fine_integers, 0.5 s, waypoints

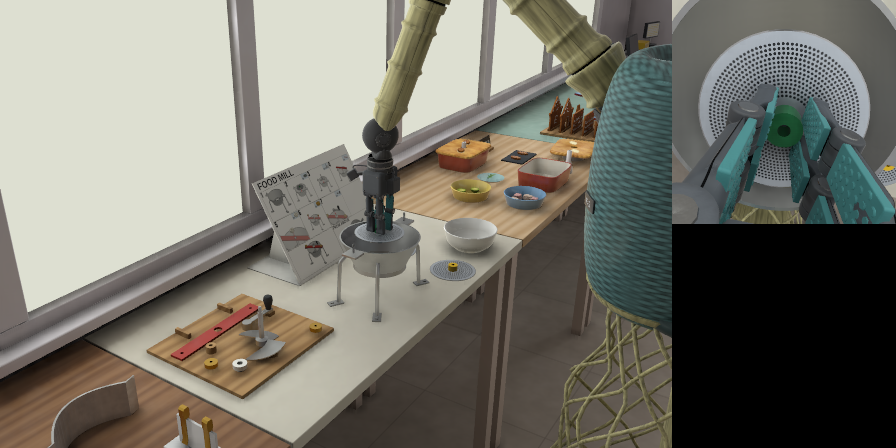R 612 -329 199, 0 0 -100, -53 -85 0, 21. Base. Camera 590 1313 916, 7 -91 -40, -100 -7 -2
61186,-32918,19947,-30159,8722,-17,2138,0,0,0

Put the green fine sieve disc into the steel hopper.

61189,-32922,12507,-30156,8718,-56,1177,12,0,-1
